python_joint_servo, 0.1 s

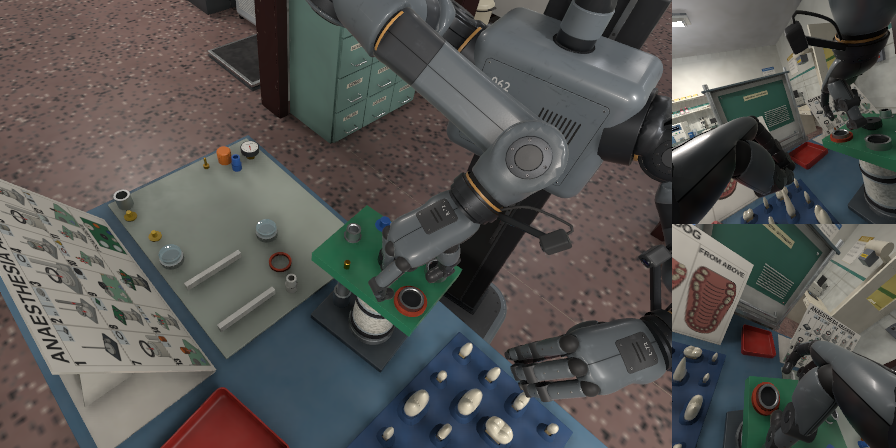R joints 114 43 -89 112 82 -96 124, 537 17 239, 3 -1 -100, 83 -56 3, 33, tips 16 12 111, 27 79 111, 6 44 68, -13 42 59. L joints 11 43 7 135 66 -68 22, 530 178 235, 23 -53 -82, -84 31 -44, 0, tips 16 -38 123, 24 -49 124, 6 -50 124, -13 -51 121. Torso joints 610. Base. Camera 849 101 723, -53 -35 -77, -62 78 7
right.servo_j([1.988, 0.748, -1.559, 1.962, 1.433, -1.669, 2.172])
right.gripper.move(0.033)
right.move_thumb(0.016, 0.012, 0.111)
right.move_index(0.027, 0.079, 0.111)
right.move_middle(0.006, 0.044, 0.068)
right.move_ring(-0.013, 0.042, 0.059)
left.servo_j([0.199, 0.744, 0.129, 2.364, 1.153, -1.183, 0.390])
left.gripper.move(0.000)
left.move_thumb(0.016, -0.038, 0.123)
left.move_index(0.024, -0.049, 0.124)
left.move_middle(0.006, -0.050, 0.124)
left.move_ring(-0.013, -0.051, 0.121)
torso.move(0.610)
base.move(0.000, 0.000, 0.000)

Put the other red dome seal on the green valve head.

right.servo_j([1.990, 0.929, -1.569, 2.101, 1.402, -1.606, 2.062])
right.move_thumb(0.017, 0.013, 0.111)
right.move_index(0.027, 0.080, 0.112)
right.move_middle(0.006, 0.044, 0.073)
right.move_ring(-0.013, 0.041, 0.064)
left.servo_j([0.204, 0.745, 0.125, 2.365, 1.149, -1.185, 0.396])
left.move_thumb(0.016, -0.041, 0.122)
left.move_index(0.024, -0.052, 0.124)
left.move_middle(0.006, -0.050, 0.123)
left.move_ring(-0.013, -0.052, 0.121)
torso.move(0.609)
